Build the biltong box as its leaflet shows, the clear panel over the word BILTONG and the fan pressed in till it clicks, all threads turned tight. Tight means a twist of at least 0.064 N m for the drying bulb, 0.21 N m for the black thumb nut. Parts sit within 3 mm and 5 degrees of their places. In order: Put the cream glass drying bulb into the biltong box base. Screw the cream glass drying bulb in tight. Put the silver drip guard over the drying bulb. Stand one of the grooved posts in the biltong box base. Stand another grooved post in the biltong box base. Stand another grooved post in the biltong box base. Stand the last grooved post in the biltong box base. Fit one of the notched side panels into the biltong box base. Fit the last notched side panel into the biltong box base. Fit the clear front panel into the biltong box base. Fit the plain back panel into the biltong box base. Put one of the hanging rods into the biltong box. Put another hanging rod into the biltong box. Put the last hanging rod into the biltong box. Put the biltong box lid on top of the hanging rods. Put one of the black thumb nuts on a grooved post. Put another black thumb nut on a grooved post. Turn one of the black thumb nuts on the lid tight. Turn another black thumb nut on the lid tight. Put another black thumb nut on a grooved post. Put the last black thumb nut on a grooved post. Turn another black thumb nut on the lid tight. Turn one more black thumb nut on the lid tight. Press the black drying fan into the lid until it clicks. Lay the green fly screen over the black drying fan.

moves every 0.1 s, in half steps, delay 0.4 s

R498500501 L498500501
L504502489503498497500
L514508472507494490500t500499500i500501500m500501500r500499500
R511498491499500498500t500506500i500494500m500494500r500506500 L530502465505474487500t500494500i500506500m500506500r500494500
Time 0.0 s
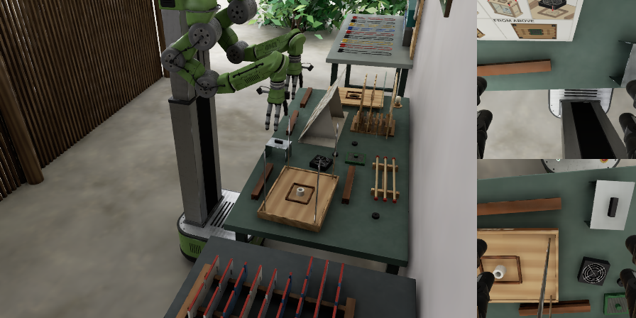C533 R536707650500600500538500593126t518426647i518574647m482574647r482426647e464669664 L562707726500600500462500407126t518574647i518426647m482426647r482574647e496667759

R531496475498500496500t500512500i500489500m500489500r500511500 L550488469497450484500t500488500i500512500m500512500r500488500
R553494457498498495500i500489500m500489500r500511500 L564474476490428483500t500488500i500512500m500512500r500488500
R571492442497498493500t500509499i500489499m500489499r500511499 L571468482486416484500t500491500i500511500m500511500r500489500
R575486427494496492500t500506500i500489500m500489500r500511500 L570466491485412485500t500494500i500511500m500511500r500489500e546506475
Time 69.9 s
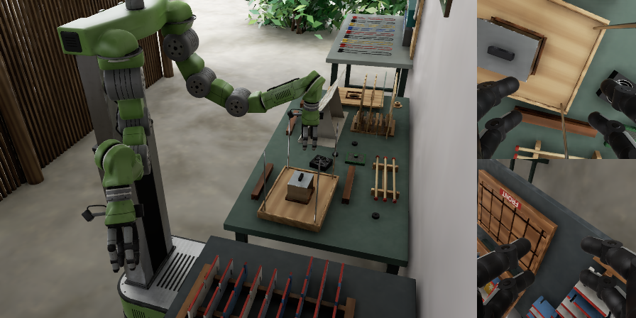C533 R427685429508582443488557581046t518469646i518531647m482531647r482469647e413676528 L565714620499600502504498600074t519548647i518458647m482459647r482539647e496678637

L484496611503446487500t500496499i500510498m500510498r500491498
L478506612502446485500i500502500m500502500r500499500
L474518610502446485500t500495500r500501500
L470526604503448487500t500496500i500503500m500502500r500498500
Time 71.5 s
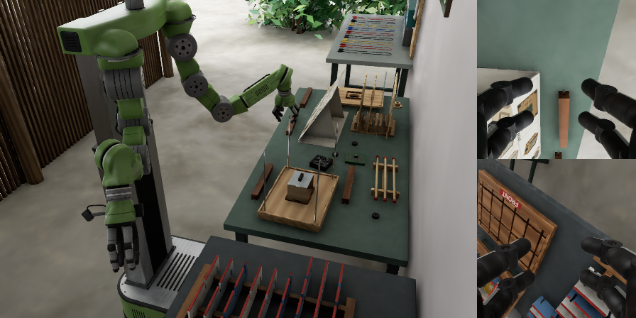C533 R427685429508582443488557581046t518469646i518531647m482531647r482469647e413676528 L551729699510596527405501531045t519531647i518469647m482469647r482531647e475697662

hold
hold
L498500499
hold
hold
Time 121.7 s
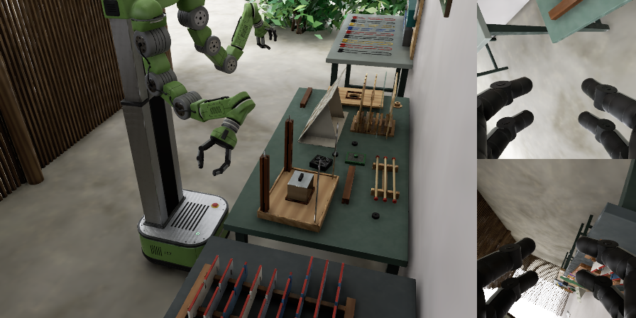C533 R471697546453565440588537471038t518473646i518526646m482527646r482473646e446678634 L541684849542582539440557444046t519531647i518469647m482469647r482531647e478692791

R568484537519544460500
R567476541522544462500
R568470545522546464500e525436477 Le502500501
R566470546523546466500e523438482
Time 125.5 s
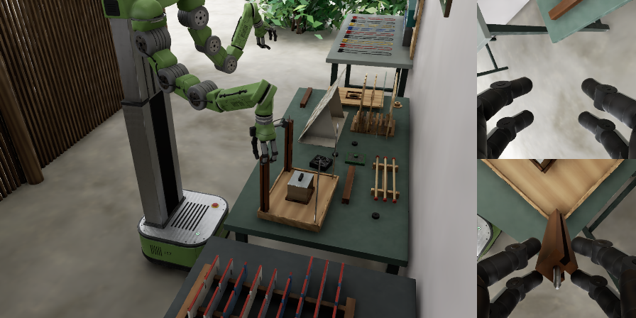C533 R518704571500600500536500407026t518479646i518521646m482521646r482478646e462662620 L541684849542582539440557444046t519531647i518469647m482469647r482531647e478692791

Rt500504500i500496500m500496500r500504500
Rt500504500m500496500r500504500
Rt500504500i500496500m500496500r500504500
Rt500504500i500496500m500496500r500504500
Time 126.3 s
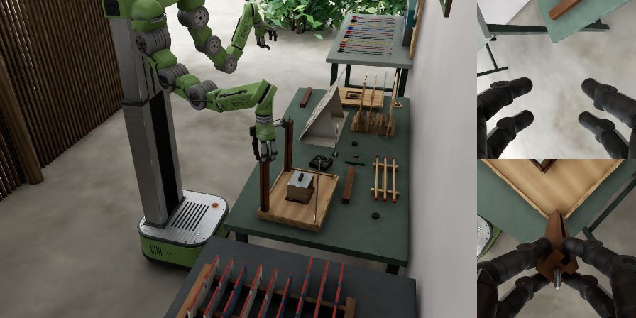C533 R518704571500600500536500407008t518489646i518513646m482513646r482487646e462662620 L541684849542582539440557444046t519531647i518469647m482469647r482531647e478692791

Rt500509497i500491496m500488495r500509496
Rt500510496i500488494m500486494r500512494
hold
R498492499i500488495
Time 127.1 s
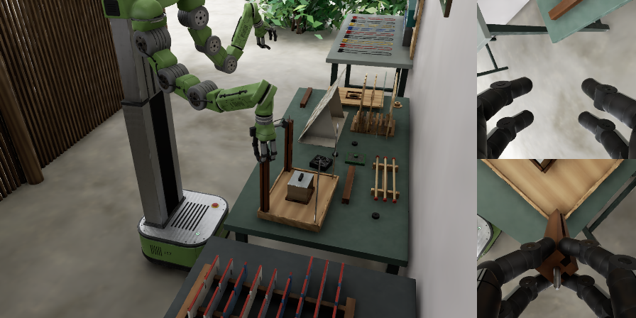C533 R518704571500600500536500407002t519492646i518510646m482509646r482491646e462662620 L541684849542582539440557444046t519531647i518469647m482469647r482531647e478692791

R496494501500416500500
R498496500500394500500
R498498499500390500500e499476502 Le502502500
R498498500500390500500
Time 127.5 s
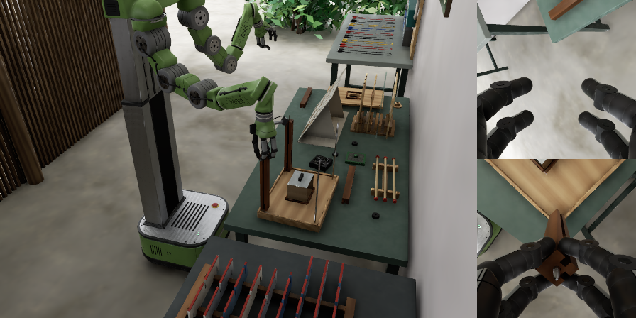C533 R518702571500600500541500409002t519492646i518510646m482509646r482491646e462661620 L541684849542582539440557444046t519531647i518469647m482469647r482531647e478692791

R496498501500390500500
R498496500500390498500
R498498499500398500500
R498498500500432500500
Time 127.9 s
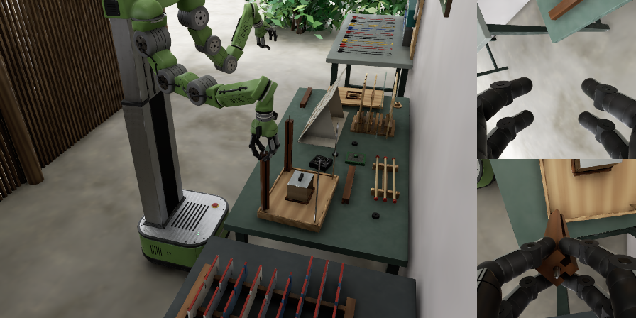C533 R518701571500600500591500459002t519492646i518510646m482509646r482491646e462657620 L541684849542582539440557444046t519531647i518469647m482469647r482531647e478692791

hold
R496498501
hold
R496500501500500500500
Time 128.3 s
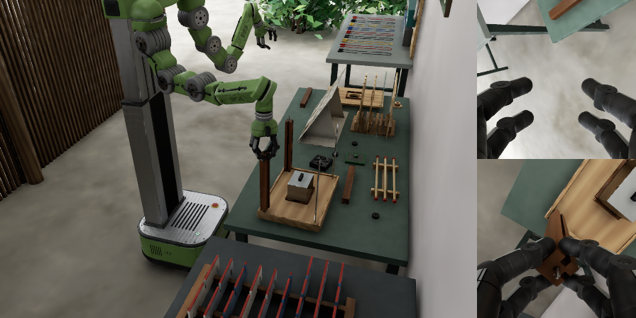C533 R518701571500600500597500525002t519492646i518510646m482509646r482491646e461654621 L541684849542582539440557444046t519531647i518469647m482469647r482531647e478692791

R498504500500496500500
R498510500500494500500
R498516500500494500500
R496518501
R496512501
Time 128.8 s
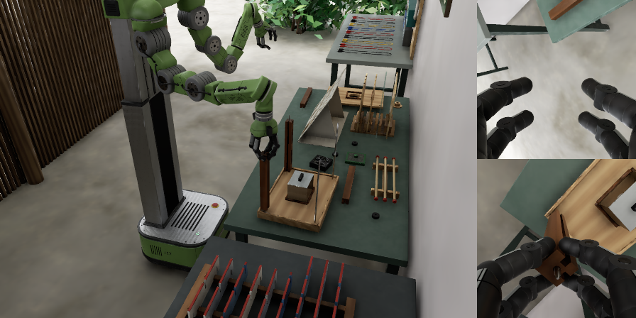C533 R518701571500600500593500537002t519492646i518510646m482509646r482491646e461653621 L541684849542582539440557444046t519531647i518469647m482469647r482531647e478692791

hold
Ri501488495m501489496r501511496
hold
hold
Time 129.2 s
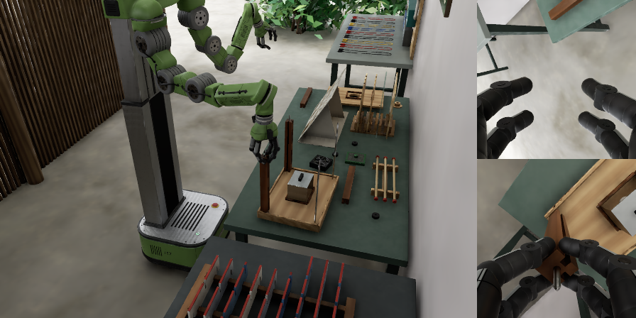C533 R518704571500600500592500540002t519492646i518510646m482509646r482491646e461655621 L541684849542582539440557444046t519531647i518469647m482469647r482531647e478692791

R498500499
Rt499506497i501491496m501492496r501508496
Rt500502499i500497499m500497499r500503499
Rt500499500i500501500m500501500r500499500
Rt500499500i500501500m500501500r500499500
R496500501t500498500i500502500m500502500r500498500
Rt500498500i500502500m500502500r500498500
Rt500493500i500506500m500506500r500494500
Rt499488500i500513500m500513500r500488500
Rt499485500i500514500m500515500r500486500
Ri500510500m500511500
hold
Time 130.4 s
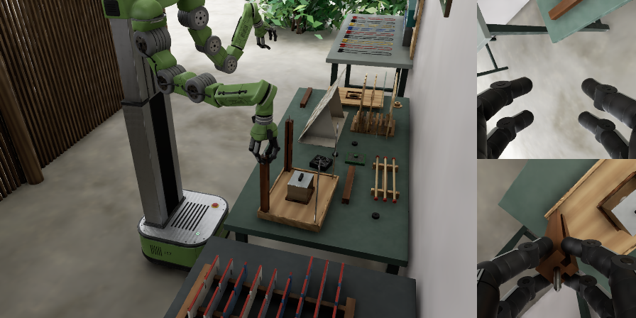C533 R518705571500600500592500540007t519489646i518513646m482512646r482488646e461655621 L541684849542582539440557444046t519531647i518469647m482469647r482531647e478692791

hold
hold
hold
R498474499
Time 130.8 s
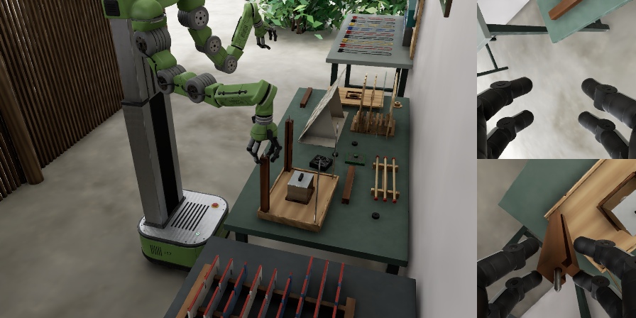C533 R518705571500600500592500540035t518475646i518525646m482525646r482476646e461655621 L541684849542582539440557444046t519531647i518469647m482469647r482531647e478692791

R498446500500498500500t500496500i500504500m500503500r500496500
R498420511494482501500m500504500e504446509 Le504500499
R499414523489464505500
R503428540483440508500
R505454554478420511500
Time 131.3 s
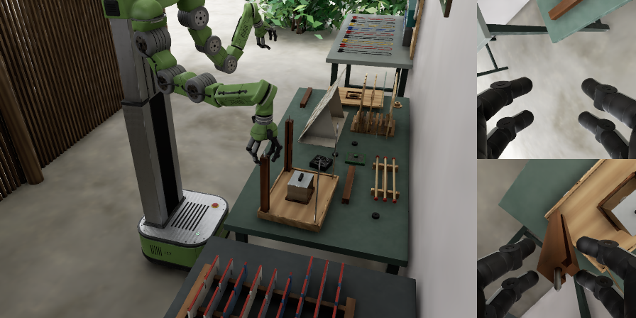C533 R518703571500600500592500540038t518473646i518527646m482527646r482473646e461654621 L541684849542582539440557444046t519531647i518469647m482469647r482531647e478692791

R508478566477408514500
R510490569477406516500
R514504575477406516500
R517510578479406515500e478532563
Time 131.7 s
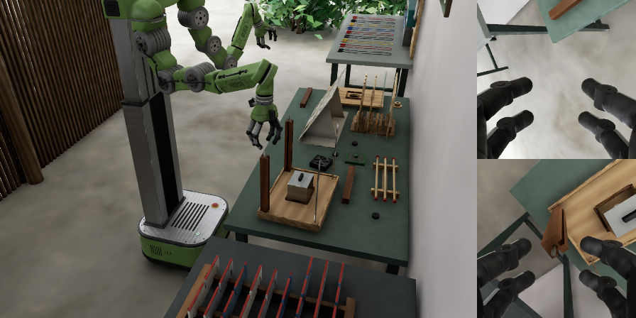C533 R518687575499600492580506560045t518469646i518530646m482531646r482470646e461645626 L541684849542582539440557444046t519531647i518469647m482469647r482531647e478692791

R518512584479408515500e479550558 Le502500501
R519512588479408515500e478558555 Le502498500
R519506590479408515500e478556553 Le500496498
R518498592477408516500e478550546 Le498498499
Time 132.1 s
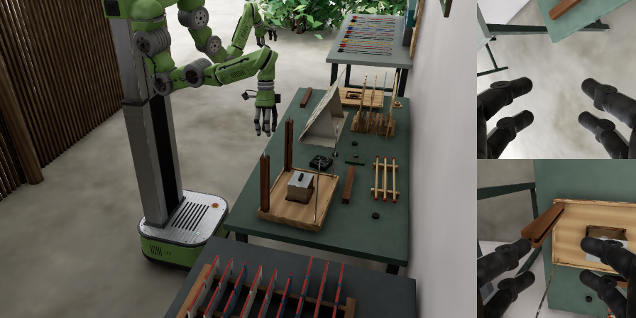C533 R521685588500597474526525593046t518469646i518531646m482531646r482469646e456647640 L541685849542582539440557444046t519531647i518469647m482469647r482531647e478692791

R518486592477412516500e478538544
R515478589477416514500e484530537 Le502500501
R513474571480432511500e486514528
R508478552486452510500e492506518
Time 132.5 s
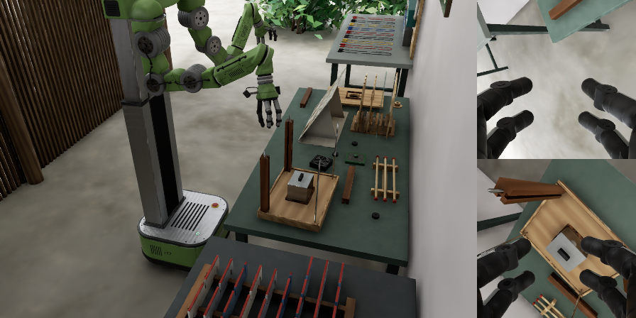C533 R525687604509593464469537587046t518469646i518531646m482531646r482469646e451658652 L541684849542582539440557444046t519531647i518469647m482469647r482531647e478692791

R502486526493474506500e498502509
Re500502502
hold
hold
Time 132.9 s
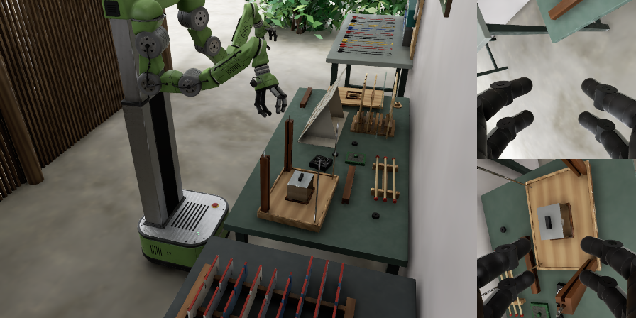C533 R530683624525587458420543541046t518469646i518531646m482531646r482469646e447665660 L541685849542582539440557444046t519531647i518469647m482469647r482531647e478692791

hold
B504502500
B512506500
B521511500
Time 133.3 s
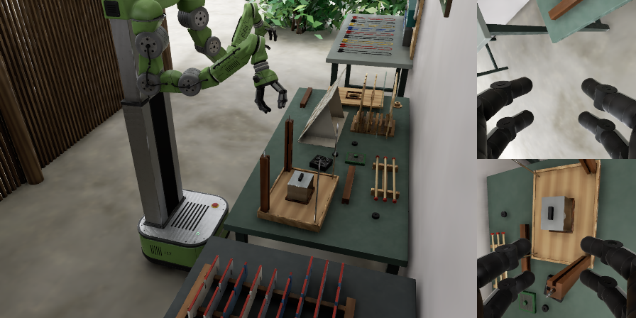C533 R531681627528587458414542530046t518469646i518531646m482531646r482469646e446665661 L541684849542582539440557444046t519531647i518469647m482469647r482531647e478692791

B529515500
B537519500
B544522500
B550525500
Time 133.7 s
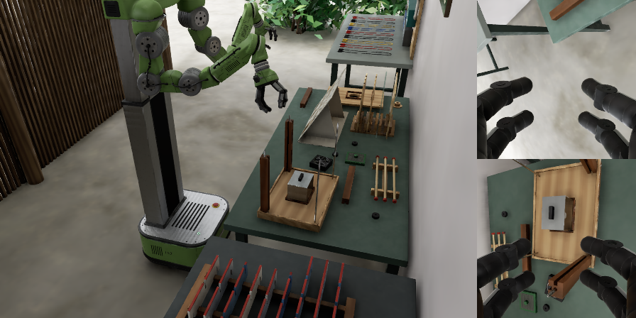C533 R532680627528587459415542530046t518469646i518531646m482531646r482469646e449665661 L542684849542582539440558444046t519531647i518469647m482469647r482531647e480692791

B555527500
B558529499
B559530499
B559530500
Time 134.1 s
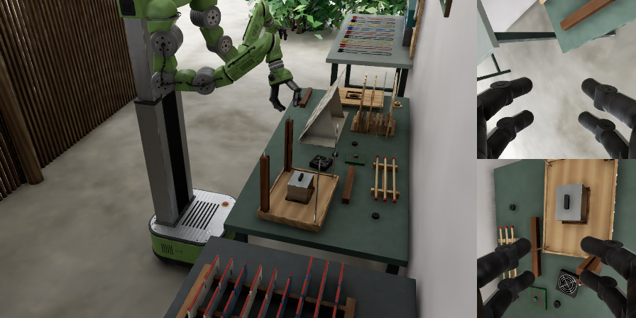C533 R548681630528587459414542530046t518469646i518531646m482531646r482469646e465665664 L558684851542582539440557444046t519531647i518469647m482469647r482531647e496692793

R496498499 B559530500
B557528500
B553527500
B548524500
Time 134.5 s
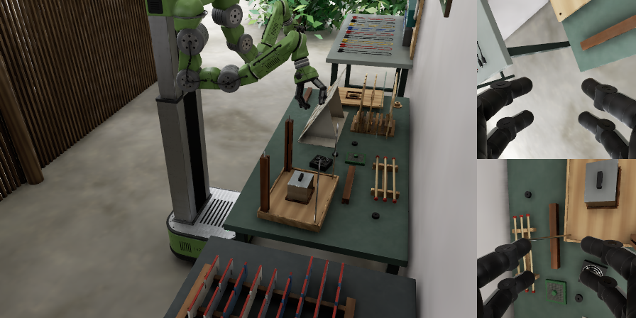C533 R574681633528587459414542530046t518469646i518531646m482531646r482469646e490665667 L585685854542582539440557445046t519531647i518469647m482469647r482531647e522692797

B542521499
B535517499
B527514500
B519510500
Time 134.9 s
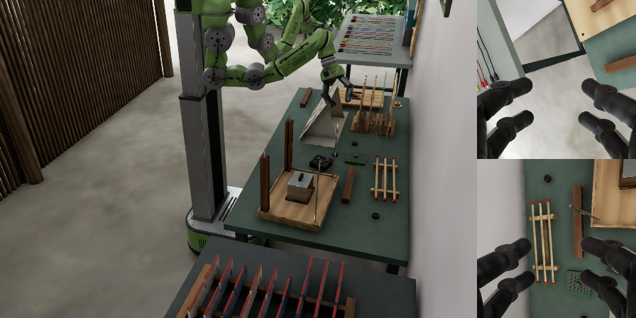C533 R601681636528587458414542530046t518469646i518531646m482531646r482469646e516665670 L611685858542582539439557444046t519531647i518469647m482469647r482531647e548692800

B510505500
hold
hold
hold
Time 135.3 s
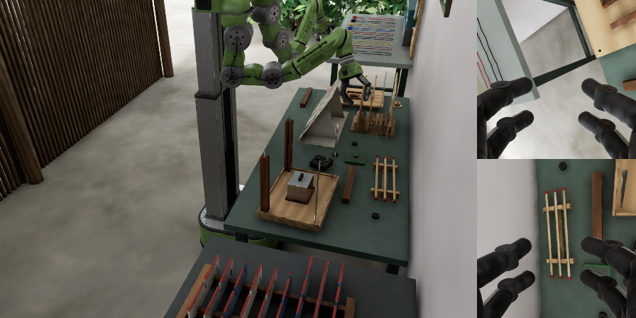C533 R617681638527587458414542530046t518469646i518531646m482531646r482469646e532665672 L628685860542582539439557445046t519531647i518469647m482469647r482531647e565692802

hold
hold
hold
hold
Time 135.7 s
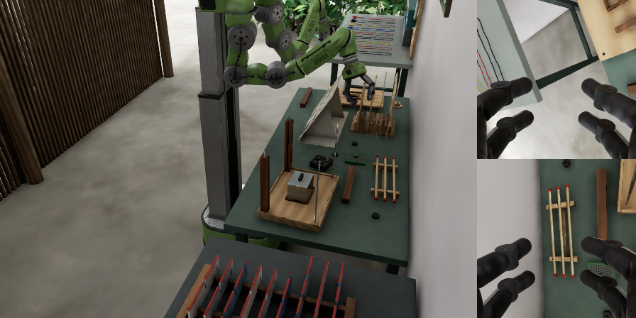C533 R620681639528587458415542530046t518469646i518531646m482531646r482469646e535665673 L630684860542582539440557445046t519531647i518469647m482469647r482531647e567692803

hold
hold
hold
R498524499501500504500
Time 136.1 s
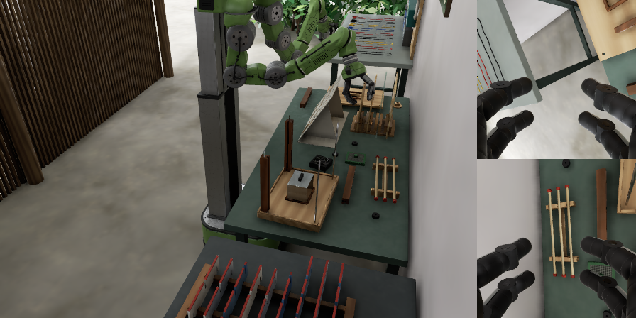C533 R620681639528587458414542530046t518469646i518531646m482531646r482469646e536665673 L630685860542582539439557445046t519531647i518469647m482469647r482531647e568692802

R500554498500500510500
R499584496502498516500
R497600497503498520500
R495612497505498521500
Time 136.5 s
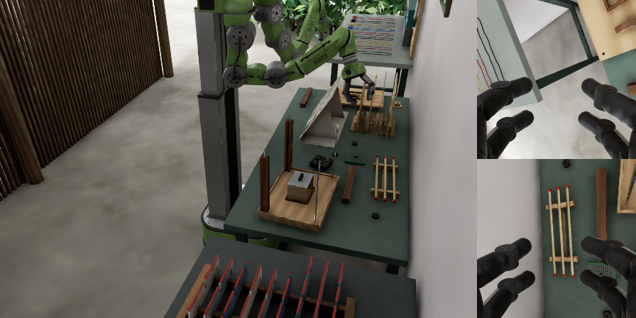C533 R620681639528587458415542530046t518469646i518531646m482531646r482469646e536665673 L630684860542582539440557445046t519531647i518469647m482469647r482531647e568692803

R497614497505500519500
R497616497504500517500
R497614497506500517500
R497614497508500517500
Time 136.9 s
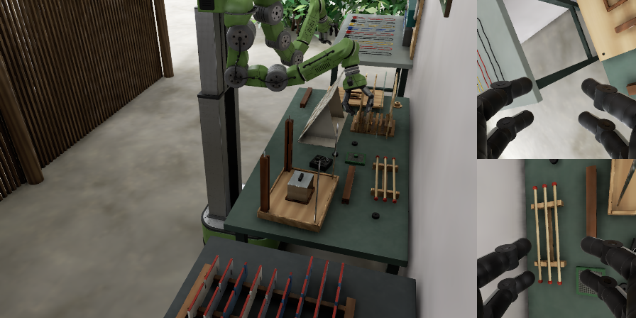C533 R620693638521589460411534530046t518469646i518531646m482531646r482469646e537669672 L630685860542582539439557445046t519531647i518469647m482469647r482531647e568692802

R497614497508500517500
R497612497508500517500
R497606497508500515500
R497586497507502511500
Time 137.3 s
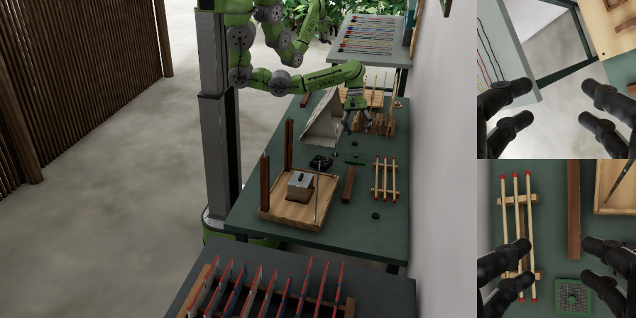C533 R619720638505593463407518531046t518469646i518531646m482531646r482469646e540675672 L630684860542582539440557445046t519531647i518469647m482469647r482531647e568692803

R497560497505502505500
R498530499504500501500
R496510499502500500500
hold
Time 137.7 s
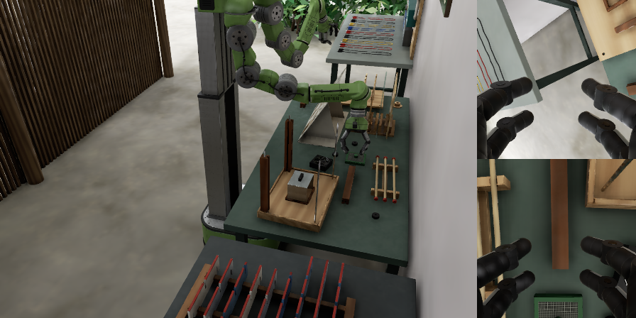C533 R619744638493595468405504532046t518469646i518531646m482531646r482469646e547679670 L630685860542582539440557445046t519531647i518469647m482469647r482531647e568692803

hold
hold
hold
R500500498
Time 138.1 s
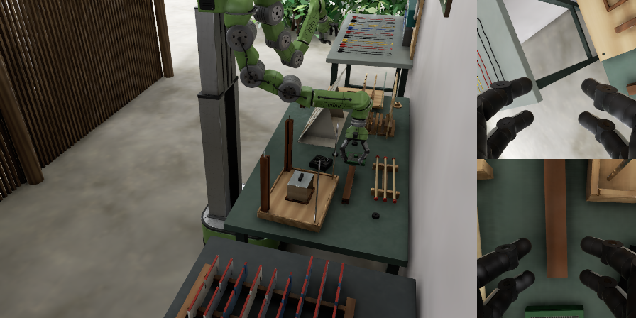C533 R619752637490595471406500533046t518469646i518531646m482531646r482469646e550679668 L630685860542582539440557445046t519531647i518469647m482469647r482531647e567692803

hold
R500498498
hold
hold
hold
